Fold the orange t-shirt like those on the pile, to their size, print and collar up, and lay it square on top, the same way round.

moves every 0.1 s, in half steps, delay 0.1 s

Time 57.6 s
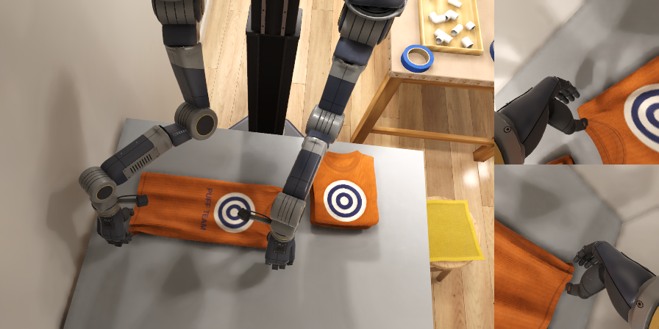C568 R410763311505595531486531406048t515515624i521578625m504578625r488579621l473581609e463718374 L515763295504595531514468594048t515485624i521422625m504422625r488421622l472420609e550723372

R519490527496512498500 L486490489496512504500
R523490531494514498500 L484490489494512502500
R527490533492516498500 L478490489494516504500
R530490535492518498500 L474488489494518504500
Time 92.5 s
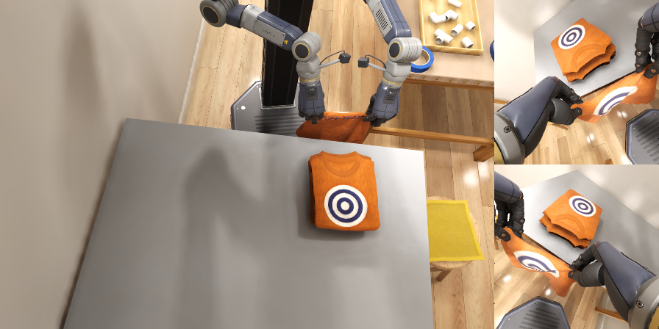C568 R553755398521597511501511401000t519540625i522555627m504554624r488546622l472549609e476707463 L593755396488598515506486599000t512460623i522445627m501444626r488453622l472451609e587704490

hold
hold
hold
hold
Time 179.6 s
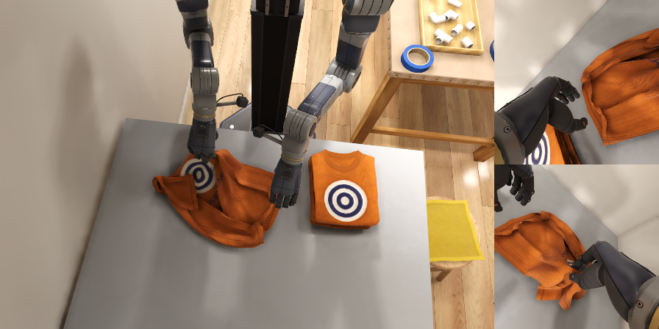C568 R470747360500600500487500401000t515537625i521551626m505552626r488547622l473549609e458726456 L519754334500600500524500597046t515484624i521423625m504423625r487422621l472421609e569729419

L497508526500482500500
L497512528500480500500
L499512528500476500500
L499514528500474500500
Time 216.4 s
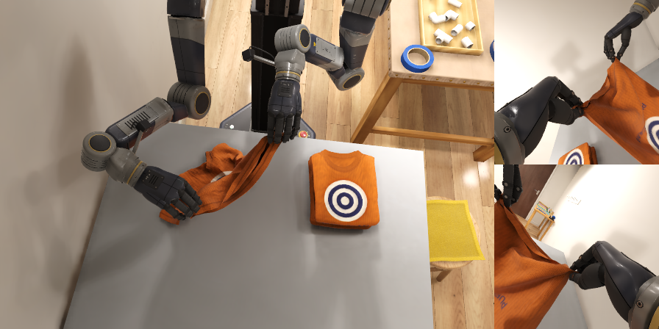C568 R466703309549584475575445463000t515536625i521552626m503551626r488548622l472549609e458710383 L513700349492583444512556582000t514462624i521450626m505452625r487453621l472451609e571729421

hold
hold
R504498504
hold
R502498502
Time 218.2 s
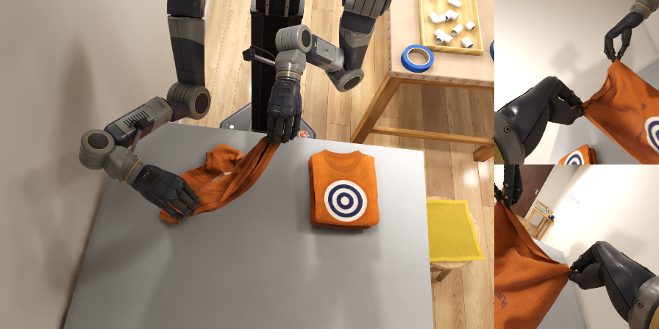C568 R465701309549583474574445461000t515536625i521552626m503551626r488548622l472549609e457709383 L512699348490582444514557581000t514462624i521450626m505452625r487453621l472451609e570729420

R478482507498510498500 L498486490496508500500
R474482509498512498500 L497484488496512500500
R471478511498514496500 L497480486496512502500
R471478511498514496500 L499480484496512502500
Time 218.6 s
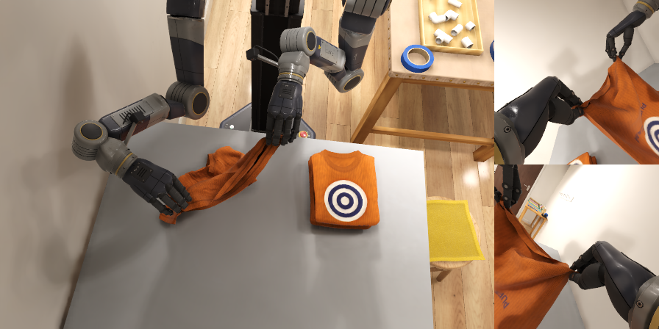C568 R459698310548582469569443456000t514536625i521552626m503551626r488548622l472549609e456710384 L512695345486581443520559579000t514462624i521450626m505452625r487453621l472451609e569729418

R471476511498514496500 L499480482496514502500
R471476513498516496500 L499480480496514502500
R473478515496516498500e504502500 L501480478496514502500
R475478515496516498500 L501480476496516502500
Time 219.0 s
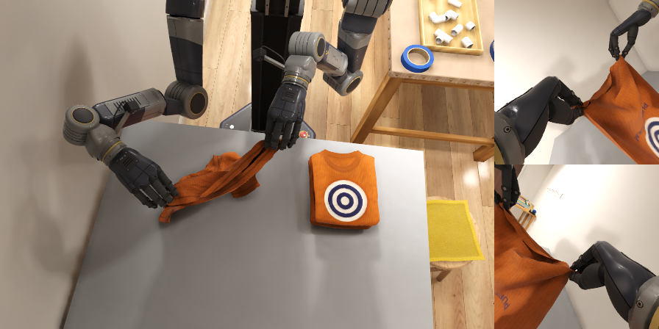C568 R452693312546580462562440449000t514536625i521552626m503551626r488548622l472549609e456711384 L511691340479579443527561574000t514462624i521450626m505452625r487453621l472451609e568729414

R479478513498516496500 L501480476496514502500
R479478515498516496500 L501480476496514502500
R481478515496516498500 L501482474498516502500
R483480515496516498500 L503482472498514502500
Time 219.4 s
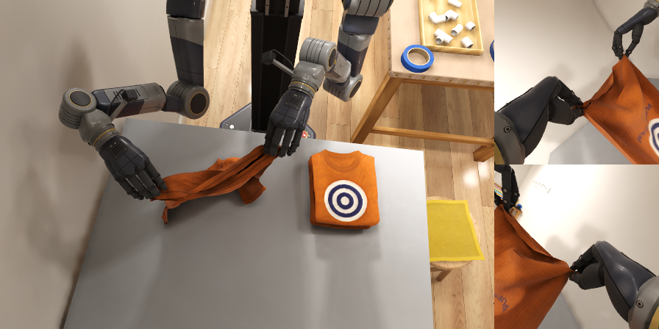C568 R447688315543578455553437443000t514536625i521551626m503551626r488548622l472549609e457712385 L510687334471577444535563569000t514462624i521450626m505452625r487453621l472451609e568729408

R489482518496518498500 L503482470498514500500
R491482518496518498500 L505480470500516500500
R493480518496516496500 L505482470500516500500
R495482518498516496500 L505482468498514502500e518484457
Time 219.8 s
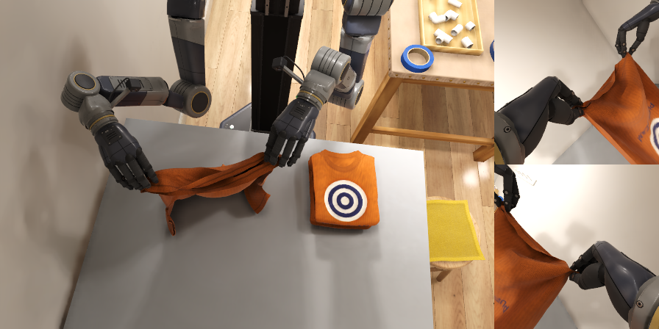C568 R444684318538576447544435439000t514536625i521551626m503551626r488548622l472549609e458714388 L511683327465577447543564564000t514462624i521450626m505452625r487453621l472451609e569726398

R497482518496518498500 L505482468500514502500e518482457
R499482518496518498500 L506482466500516500500
R501484518496518498500 L504482466500516500500
R501484520496520498500 L502482466500516500500
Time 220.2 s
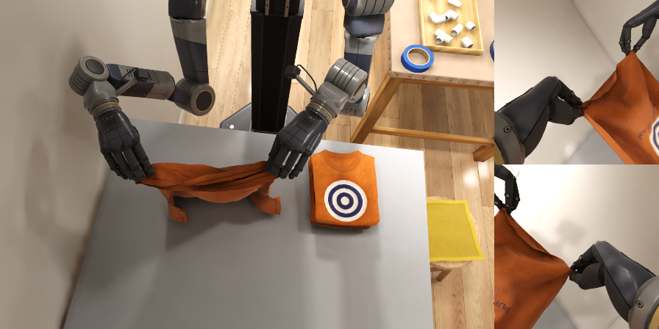C568 R443680321532574440534432435000t514536625i521551626m503551626r488548622l472549609e461716391 L511679319459577452550564559000t514462624i521450625m505452625r487453621l472451609e572722388

R503484520496520498500 L502482464500516500500
R503482520496518500500 L502482464498516502500
R505482520496518500500 L500484464498516502500
R507484518496520498500 L498484464500516500500
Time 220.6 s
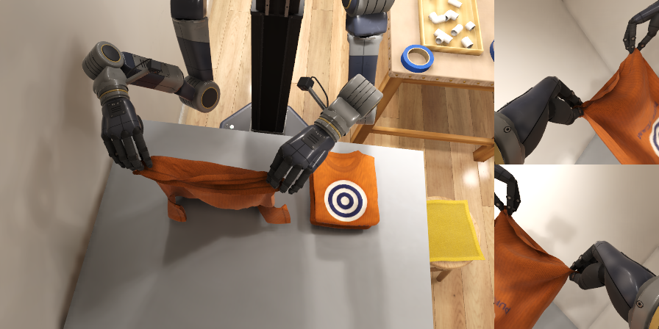C568 R443676325523571434524430433000t514536625i521551626m503551626r488548622l472549609e464719396 L511676311452577457557564552000t514462624i521450625m505452625r487453621l472451609e575717379

R509486518496520498500 L496484464500516500500
R511486521496520500500 L496484462500516500500
R515486519496520500500 L496484462500516500500
R517486519496520500500 L496484462500516500500
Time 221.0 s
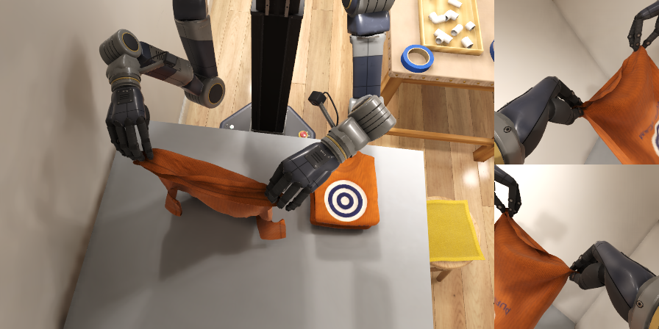C568 R445673328513569429512428432000t514536625i521551626m502552626r488548622l472549609e467722402 L510672302448577464563564544000t514462624i521450625m505452625r487453621l472451609e576710370

R519486519496520500500 L494486462500518502500
R521486517496520500500 L492486464498518502500
R521488515496520500500 L492486466498514500500
R519490515496518500500 L493488470500512500500
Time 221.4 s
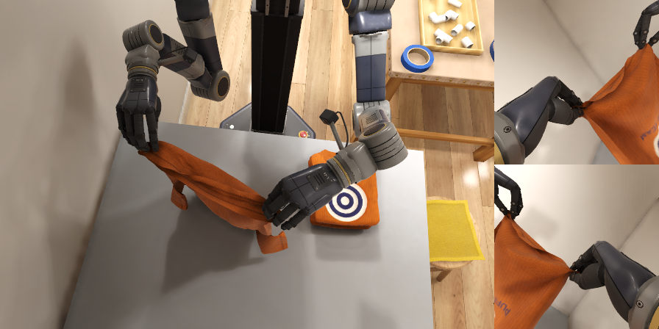C568 R449670331501567426501426433000t514537625i521551626m502552626r488548622l472549609e471725409 L508669294443577471568564535000t514462624i521450625m505452625r487453621l472451609e576702363

R517490513496514500500 L493490476500512500500
R518490511496512500500 L493492480498510500500
R514494509498510500500 L495492484498508500500
R512494507498508500500 L497494488500506500500
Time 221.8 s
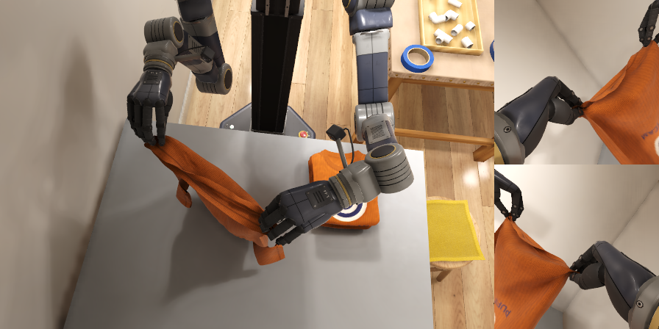C568 R453668334493565424494424436000t514537625i521551626m502552626r488548622l472549609e473726414 L506668288441577476571564529000t514462624i521450625m505452625r487453621l472451609e574696358

R508496504500506500500 L498494494
R504498504500504500500 L498496498500502500500
R502498504
hold
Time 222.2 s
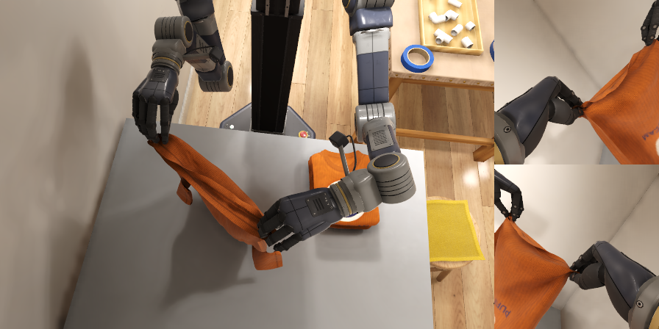C568 R454668334490564424492424436000t514537625i521551626m502552626r488548622l472549609e473726415 L506667286440577478572564527000t514462624i521450625m505452625r487453621l472451609e574695357

hold
hold
hold
R498500504
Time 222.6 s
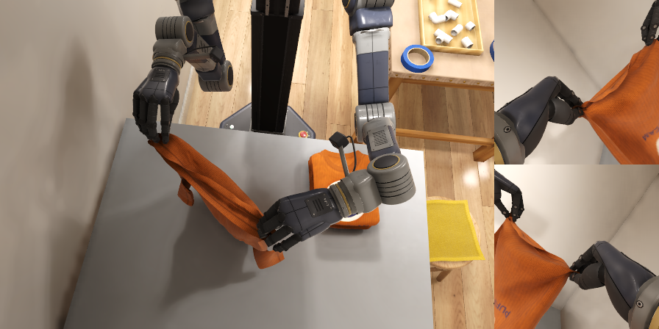C568 R454668334490564424492424436000t514537625i521551626m502552626r488548622l472549609e473726415 L506667286440577478572564527000t514462624i521450625m505452625r487453621l472451609e574695357

hold
hold
hold
hold
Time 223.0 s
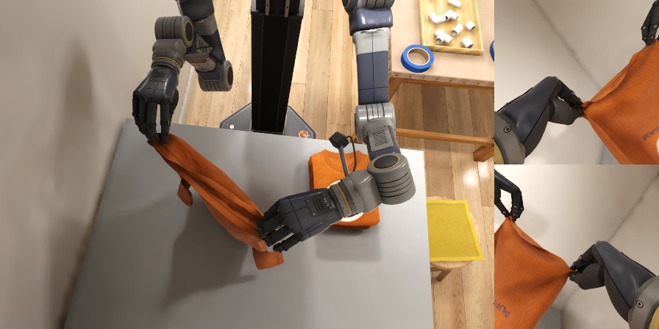C568 R454668334490564424492424436000t514537625i521551626m502552626r488548622l472549609e473726415 L506667286440577478572564527000t514462624i521450625m505452625r487453621l472451609e574695357

R500496502 L500496502
R500488502e506488496 L500488502e504486498
R500474502e504472500 L500472502e504472500
R500458504e502460496 L502458504e500460498
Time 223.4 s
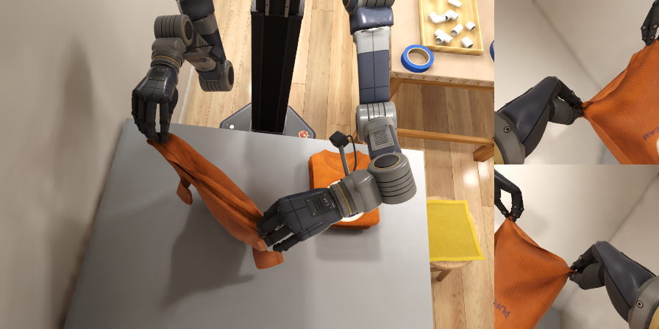C568 R454665334490564424492424436000t514537625i521551626m502552626r488548622l472549609e474723414 L506664286440577478572564527000t514462624i521450625m505452625r487453621l472451609e574692357

R500448504e507452482 L500448504e498452496
R500450504e507454484 L500450504e498452496
R500456502e502458494 L500456502e498456498
R500458502e500460498 L500458502e500458498
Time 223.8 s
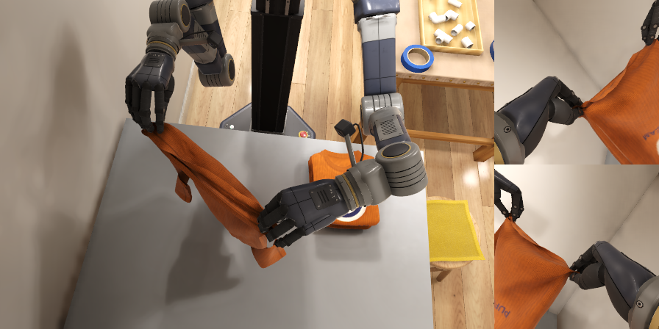C568 R454654334490564424492424436000t514537625i521551626m502552626r488548622l472549609e475713412 L506653286440577478572564527000t514462624i521450625m505452625r487453621l472451609e574682356

R498460502e500460502 L500458504e500458500
R498458504e500460500 L500458504e498458500
R500462504e498462506 L500462504e498460500
R500474504e491470524 L500474502e500468504
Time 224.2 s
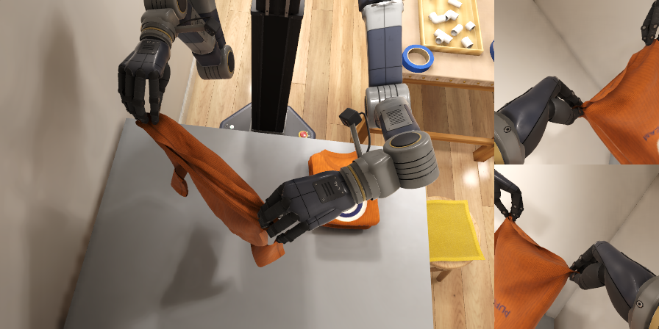C568 R454645334490564424492424436000t514537625i521551626m502552626r488548622l472549609e475704412 L506645286440577478572564527000t514462624i521450625m505452625r487453621l472451609e574673356

R500490502e493486520 L500488502
R500498502
hold
hold
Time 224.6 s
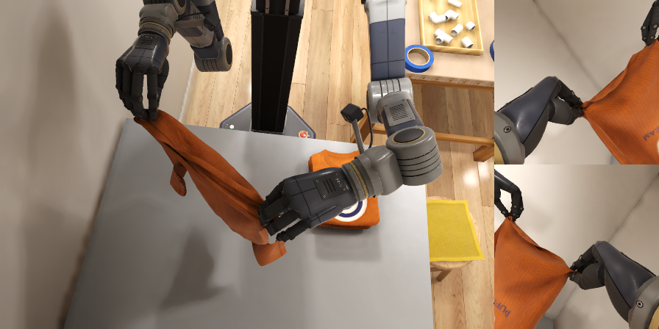C568 R454644334490564424492424436000t514537625i521551626m502552626r488548622l472549609e474702415 L506643286440577478572564527000t514462624i521450625m505452625r487453621l472451609e574671357

hold
hold
hold
hold
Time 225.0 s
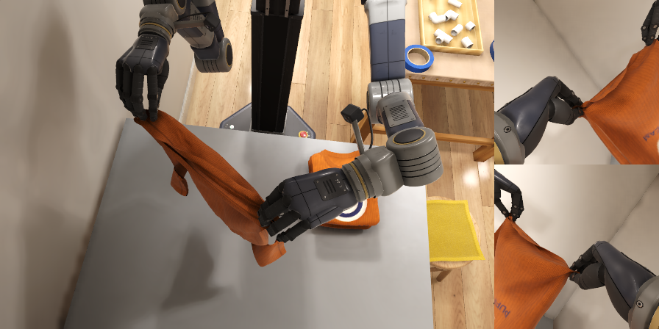C568 R454644334490564424492424436000t514537625i521551626m502552626r488548622l472549609e474702415 L506643286440577478572564527000t514462624i521450625m505452625r487453621l472451609e574671357

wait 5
L500498504
hold
hold
R502498504498502500500 L498498502
R502500506498504500500 L494500500
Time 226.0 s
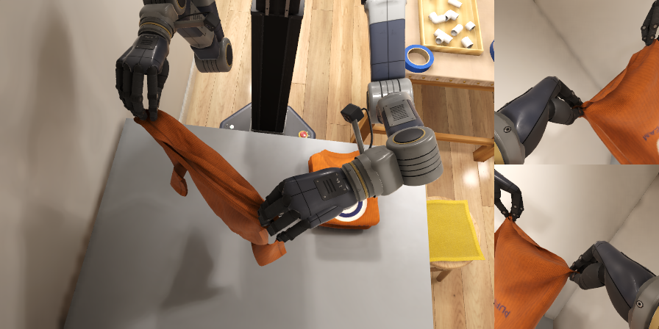C568 R454644334490564424491423436000t514537625i521551626m502552626r488548622l472549609e474703415 L506643286440577478572564527000t514462624i521450625m505452625r487453621l472451609e574671357

R504502508498506502500 L490500498
R504502508498508502500 L488500495500502500500
R506502510496508502500 L484502493
R508502510496510502500 L482502493498502502500
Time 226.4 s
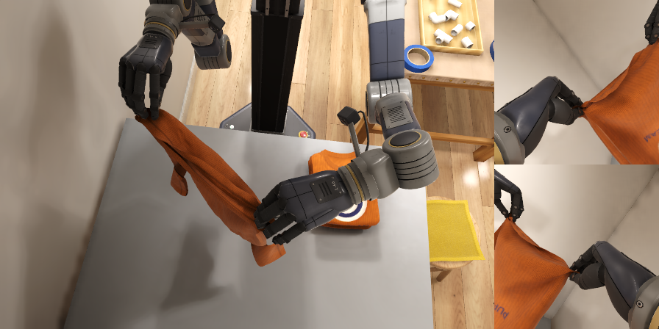C568 R454645335485563424489422438000t514537625i521551626m502552626r488548622l472549609e473704421 L503644285440577478572564527000t514462624i521450625m505452625r487453621l472451609e573670356

R510502510496512502500 L480502491
R509504512494514502500 L480502489
R509504512494514502500 L478502489500502500500
R509504512494514502500 L476502489500502502500
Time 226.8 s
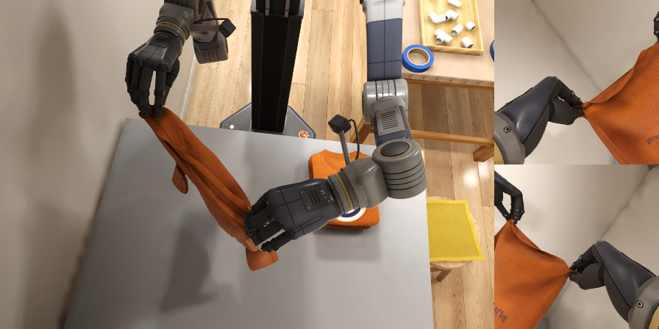C568 R456646337477560423485420442000t514537625i521551626m502552626r488548622l472549609e470705428 L499645282439576478572565526000t514462624i521450625m505452625r487453621l472451609e570668355

R509504512494516502500 L474502489500502502500
R509504514494516504500 L477504487498502502500
R511504515494516504500 L475504487498502502500
R511504515494516502500 L476504489
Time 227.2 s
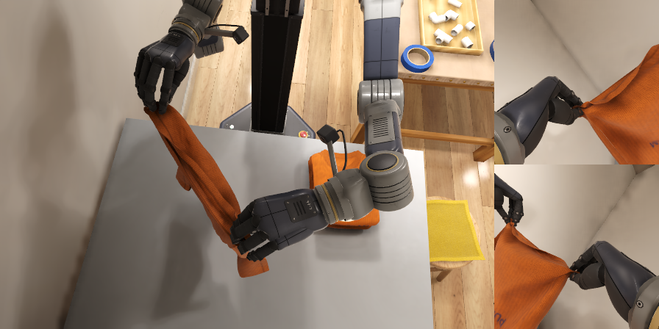C568 R458646339467555423480417448000t513537625i521551626m502552626r488548622l472549609e466706433 L493646278438575479571566524000t514462624i521450625m505452625r487453621l472451609e566665353

R509504512494516502500 L476502489498502500500
R509504512494514504500 L476502489
R509502512494514504500 L478502489500502502500
R507502512496514502500 L480504491500502502500
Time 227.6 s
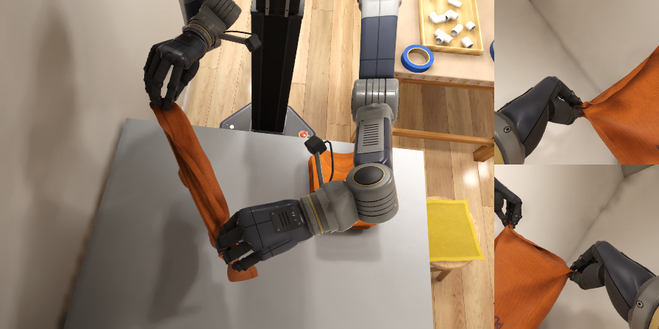C568 R460647342457551425476414455000t513537625i521551626m502552626r488548622l472549609e464706435 L488647275437575480572566522000t514462624i521450625m505452625r487453621l472451609e562662352

R508502510496512502500 L484502493
R508502508496508502500 L486500493
R506502508496508500500 L488500495500502500500
R504500508496506500500 L490500498
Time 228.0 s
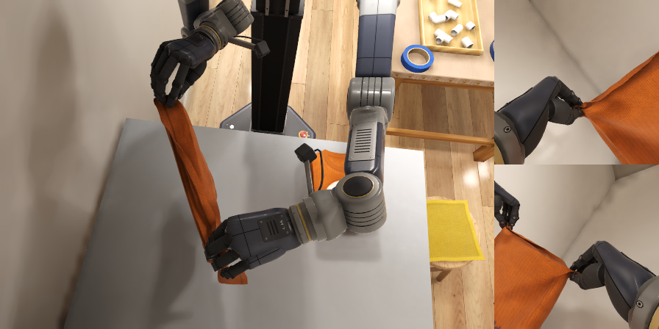C568 R461648343451548427474412460000t513537625i521551626m502552626r488548622l472549609e464706434 L484648273436575481571567522000t514462624i521450625m505451625r487453621l472451609e560659351

R504500506498504502500 L494500500
L498500500
L500498502
hold
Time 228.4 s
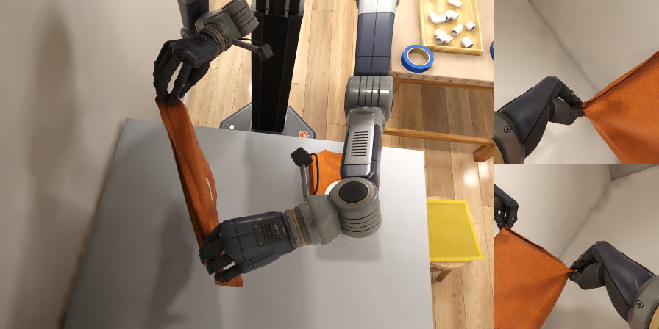C568 R462648344449546428473411462000t513537625i521551626m502552626r488548622l472549609e464706434 L483648272436575481572567521000t514462624i521450625m505451625r487453621l472451609e559658350

hold
hold
hold
B500500499
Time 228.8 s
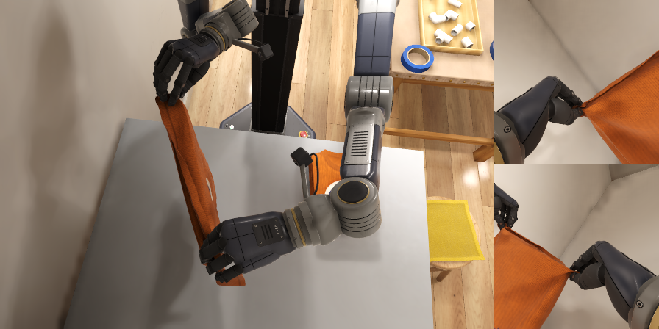C568 R462648344449546428473411462000t513537625i521551626m502552626r488548622l472549609e464706434 L483648272436575481572567521000t514462624i521450625m505451625r487453621l472451609e559658350

B502499490
B504498476
B506496461
B508495448
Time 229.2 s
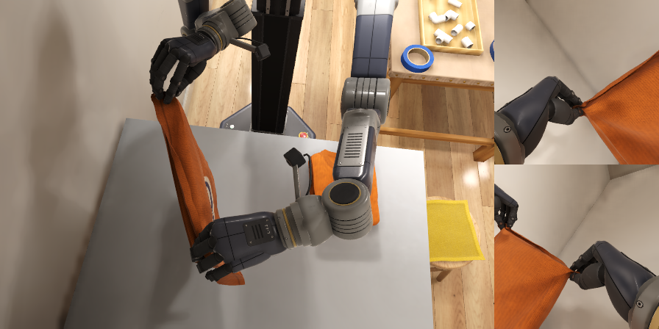C568 R457648346445546431472411463000t513537625i521551626m502552626r488548622l472549609e462706437 L474648273435574484572567518000t514462624i521450625m505451625r487453621l472451609e551658346

R494500502500500498500 B510494439
B511494434
B511494433
R502498506 B510494435
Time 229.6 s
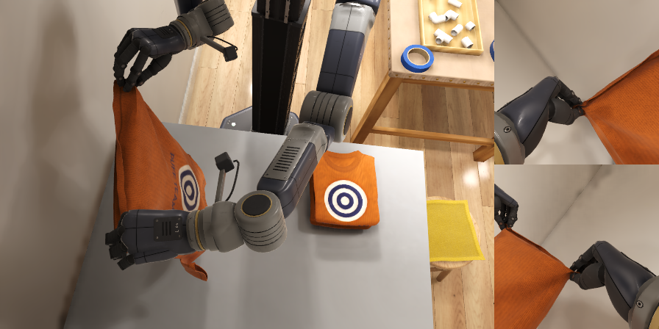C568 R434648355433547443464412469000t513537625i521551626m502552626r488548622l472549609e458706443 L437648280434575497575566504000t514462624i521450625m505451625r487453621l472451609e527658337

B509494442
B508495452
B505497466
L504498500500500502500 B503499481
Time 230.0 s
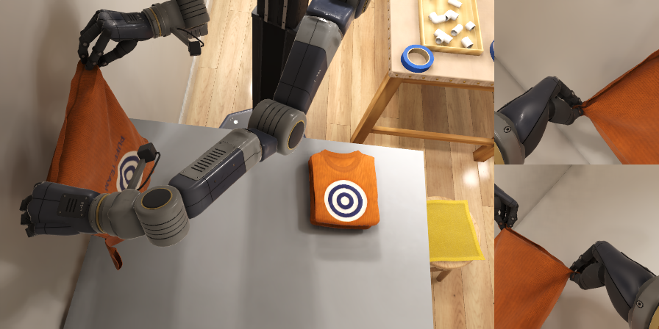C568 R417648367424547454460412476000t513537625i521551626m502552626r488548622l472549609e455706450 L407648293434575508574566491000t513462624i521451625m505451625r487453621l472451609e508658334

hold
hold
hold
hold
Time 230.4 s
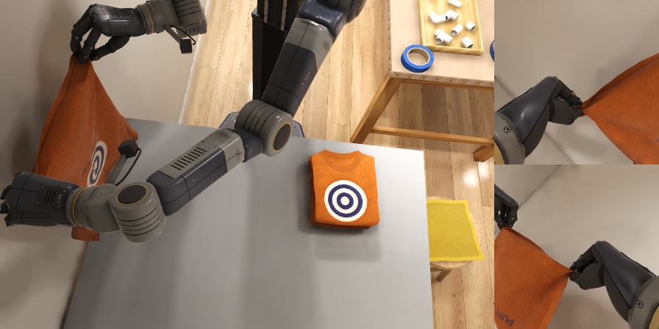C568 R416648369423547456460412476000t513537625i521551626m502552626r488548622l472549609e455706450 L405648294434574510573567490000t513462624i521451625m505451625r487453621l472451609e507658334

hold
hold
L502498504
hold
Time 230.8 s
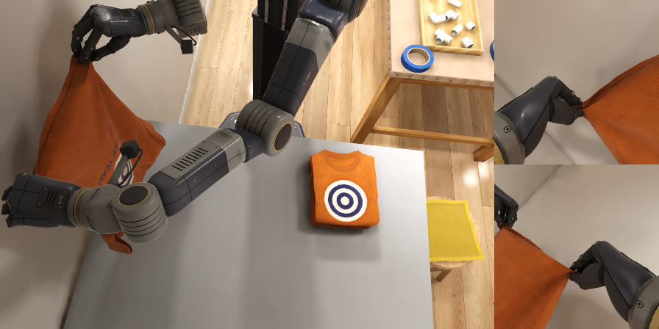C568 R415648369423547456459412476000t513537625i521551626m502552626r488548622l472549609e455706450 L405648294434574510574567490000t513462624i521451625m505451625r487453621l472451609e507658334

hold
hold
hold
hold
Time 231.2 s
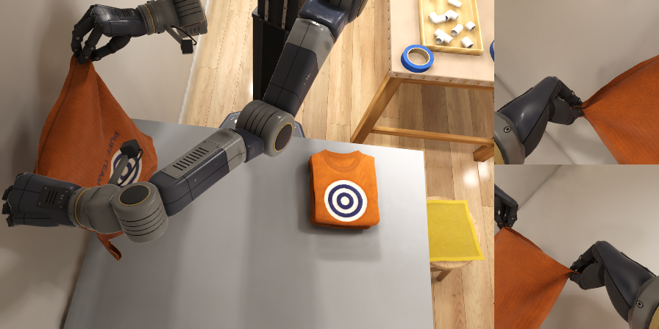C568 R416648369423547456459412476000t513537625i521551626m502552626r488548622l472549609e455706450 L405648294434574510573567490000t513462624i521451625m505451625r487453621l472451609e507659334

hold
hold
hold
hold
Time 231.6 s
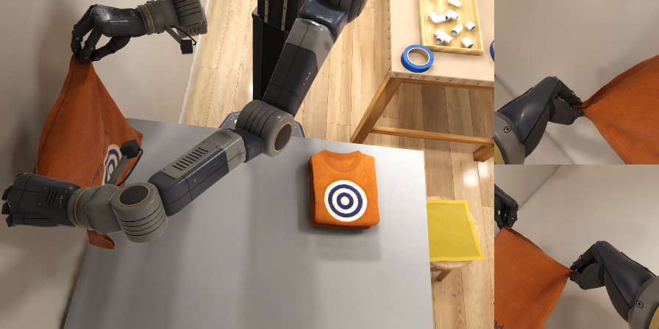C568 R416648369423547456459412476000t513537625i521551626m502552626r488548622l472549609e455706450 L405648295434574510574567490000t513462624i521451625m505451625r487453621l472451609e507658334

hold
hold
hold
hold
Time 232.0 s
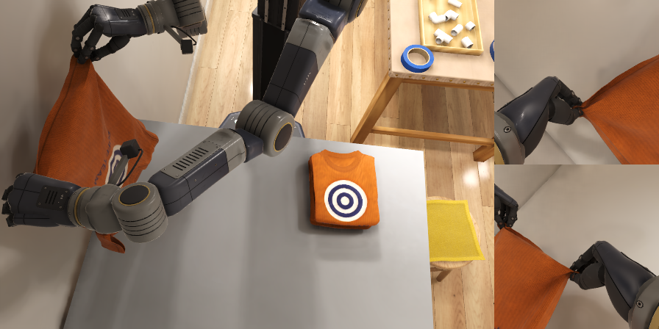C568 R416648369423547456459412476000t513537625i521551626m502552626r488548622l472549609e455706450 L405648295434574510574567490000t513462624i521451625m505451625r487453621l472451609e507658334

hold
hold
hold
hold
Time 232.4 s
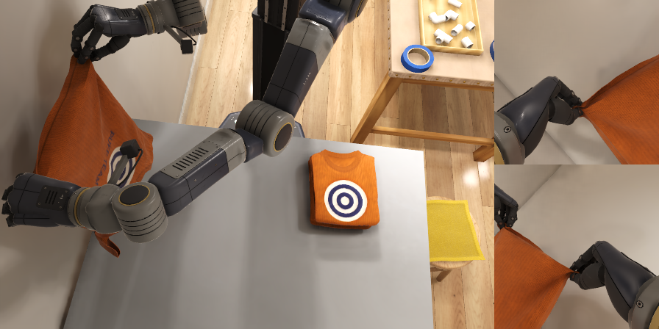C568 R416648369423547456459412476000t513537625i521551626m502552626r488548622l472549609e455706450 L405648295434574510574567490000t513462624i521451625m505451625r487453621l472451609e507658334

hold
hold
hold
hold
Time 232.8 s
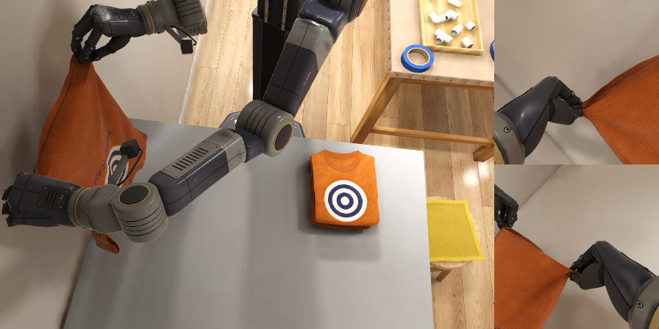C568 R416648369423547456459412476000t513537625i521551626m502552626r488548622l472549609e455706450 L405648295434574510574567490000t513462624i521451625m505451625r487453621l472451609e507658334

hold
hold
hold
hold
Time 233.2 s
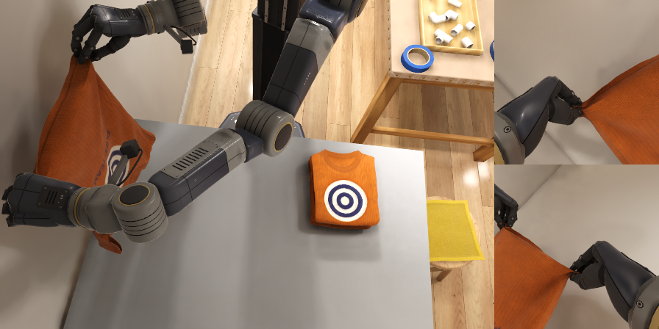C568 R416648369423547456459412476000t513537625i521551626m502552626r488548622l472549609e455706450 L405648295434574510574567490000t513462624i521451625m505451625r487453621l472451609e507658334

hold
hold
hold
hold
